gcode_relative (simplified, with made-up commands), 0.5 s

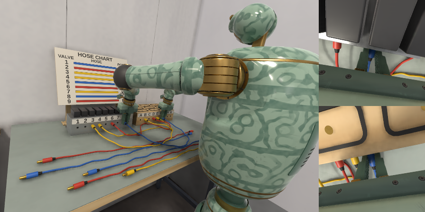R 600 -135 45, 17 -1 -99, 0 -100 1, 15. L 603 173 48, 15 0 -99, 0 -100 0, 15. Base. Camera -158 633 378, 71 -67 -23, -65 -74 15

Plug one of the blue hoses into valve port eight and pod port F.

T1 G91 G1 X0.0 Y0.0 Z0.0 A0.0 B0.0 C0.0 S0.0
T2 G91 G1 X9.9 Y-0.1 Z0.1 A0.0 B0.0 C0.0 S0.4
M100 (base) -0.3 0.0 0.0
